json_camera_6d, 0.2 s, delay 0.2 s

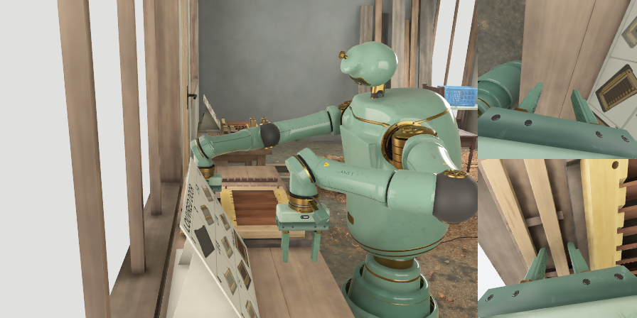R -113 167 1355, -3 96 27, 100 1 8, 40. L 140 222 962, -2 96 27, -100 0 -7, 56. Base. Camera 553, 2 -96 -27
{"right": {"position": [-0.113, 0.167, 1.355], "rotation": [-0.075, -0.268, 0.960, 0.997, 0.007, 0.079], "gripper": 0.040}, "left": {"position": [0.140, 0.222, 0.962], "rotation": [0.066, 0.269, -0.961, -0.998, -0.001, -0.069], "gripper": 0.056}, "base": [0.000, 0.000, 0.000]}

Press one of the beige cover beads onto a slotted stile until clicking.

{"right": {"position": [-0.113, 0.167, 1.355], "rotation": [-0.069, -0.269, 0.961, 0.997, 0.008, 0.074], "gripper": 0.000}, "left": {"position": [0.140, 0.222, 0.962], "rotation": [0.066, 0.269, -0.961, -0.998, -0.002, -0.069], "gripper": 0.056}, "base": [0.000, 0.000, 0.000]}
